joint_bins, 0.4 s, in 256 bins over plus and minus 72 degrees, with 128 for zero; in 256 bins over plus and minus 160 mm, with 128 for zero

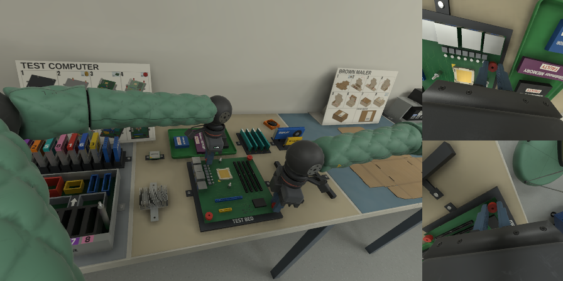R joints 87 46 -98 138 -99 85 18, 495 -110 847, 0 0 -100, -96 28 0, 19. L joints 94 35 -102 109 89 -80 -18, 711 58 850, -1 0 -100, 100 -4 -1, 19. Torso joints 585. Base. Camera 208 247 1380, 72 -27 -64, -23 -96 14

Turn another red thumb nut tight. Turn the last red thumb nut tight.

125 129 132 128 128 130 210 34 129 128 127 128 129 128 45 34 125 128 128 128
